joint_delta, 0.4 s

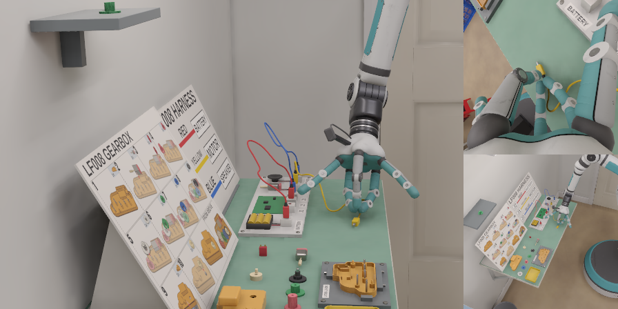R joints 16 59 106 81 39 24, 576 19 36, 27 57 -77, -33 -70 -63, 7, tips 0 -11 147, 109 -36 133, 7 9 147, -7 9 146, -113 -36 129. Torso joints 778. Camera 1033 1455 521, -14 -96 -24, -99 15 -4

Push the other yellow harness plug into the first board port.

R500524486512499485499t500500500i504499496m499501500r501500500l500500500
